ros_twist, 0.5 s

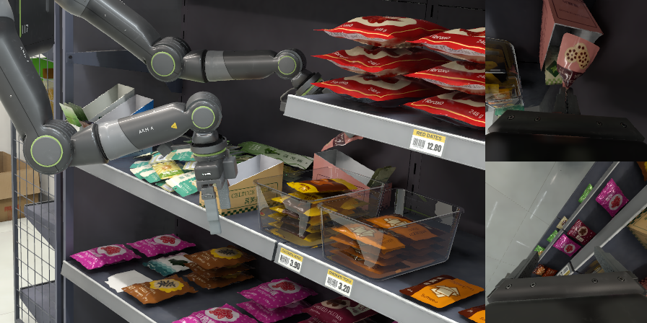R 576 -184 793, 18 10 -98, 2 99 10, 110. L 829 157 907, 73 -12 -68, 42 86 29, 2. Camera 747 -1667 1287, -9 96 -25, 99 10 5

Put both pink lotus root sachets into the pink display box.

right_twist: {linear: {x: 0.000, y: 0.000, z: 0.000}, angular: {x: 0.00, y: 0.00, z: 0.00}}
right_gripper: {position: 0.110}
left_twist: {linear: {x: 0.003, y: 0.009, z: -0.113}, angular: {x: -0.11, y: -0.14, z: 0.07}}
left_gripper: {position: 0.003}
